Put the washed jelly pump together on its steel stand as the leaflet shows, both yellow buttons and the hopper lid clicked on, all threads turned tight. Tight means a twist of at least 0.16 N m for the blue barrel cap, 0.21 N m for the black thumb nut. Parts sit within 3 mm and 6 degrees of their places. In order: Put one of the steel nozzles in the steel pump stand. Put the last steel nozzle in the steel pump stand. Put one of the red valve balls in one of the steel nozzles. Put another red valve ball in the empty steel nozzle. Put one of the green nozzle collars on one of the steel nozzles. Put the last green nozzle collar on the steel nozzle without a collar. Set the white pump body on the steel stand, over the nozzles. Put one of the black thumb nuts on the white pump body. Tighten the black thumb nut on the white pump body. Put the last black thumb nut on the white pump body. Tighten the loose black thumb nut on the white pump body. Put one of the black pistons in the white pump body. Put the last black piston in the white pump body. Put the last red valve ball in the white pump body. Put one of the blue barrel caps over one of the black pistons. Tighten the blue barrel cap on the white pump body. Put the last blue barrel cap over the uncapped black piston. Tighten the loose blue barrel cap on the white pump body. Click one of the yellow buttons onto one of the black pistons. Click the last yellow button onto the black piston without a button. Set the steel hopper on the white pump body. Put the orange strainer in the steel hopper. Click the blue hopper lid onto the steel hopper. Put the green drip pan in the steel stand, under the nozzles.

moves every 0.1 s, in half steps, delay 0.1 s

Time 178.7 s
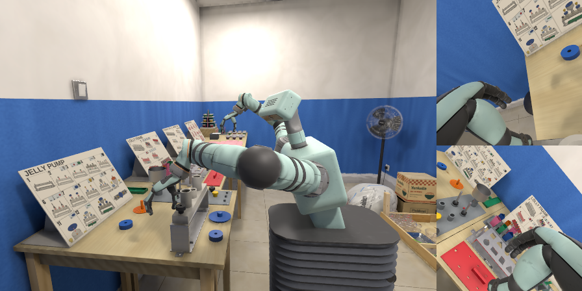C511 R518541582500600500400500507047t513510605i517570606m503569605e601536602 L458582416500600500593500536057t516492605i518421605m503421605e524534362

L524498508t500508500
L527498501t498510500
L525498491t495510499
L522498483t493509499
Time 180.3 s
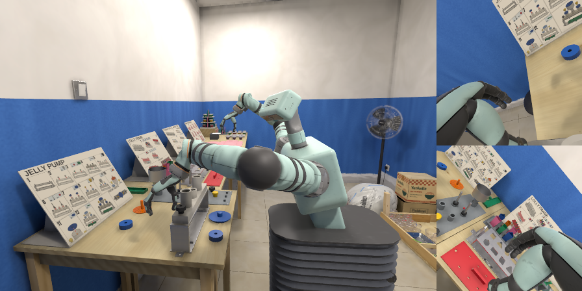C511 R518541582500600500400500507047t513510605i517570606m503569605e601536602 L458582416500600500593500536056t510490604i518421605m503421605e524534362

L527498511t507510500
L530498502t503513500
L527498490t498513499
L521498481t495511499
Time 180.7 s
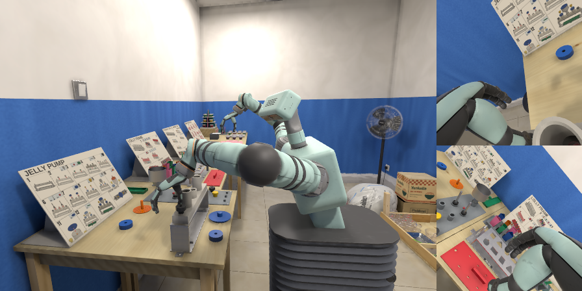C511 R518541583500600499400500507047t513510605i517570606m503569605e601536602 L463582417500600500593501536064t521498605i518421605m503421605e525533361

L514498477t493508499
L504498473
L494498473t491499500
L485498477t490494501
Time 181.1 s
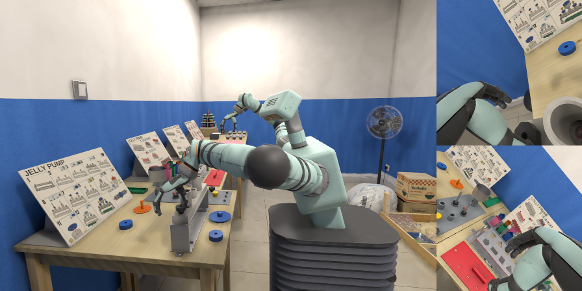C511 R519541583500600499400500507047t513510605i517570606m503569605e601536602 L464582413500600500593500536077t518511603i518421605m503421605e529534359

L477498484t490490501
L472500494t496487501
L474500508t501488501
L482498516t505491501
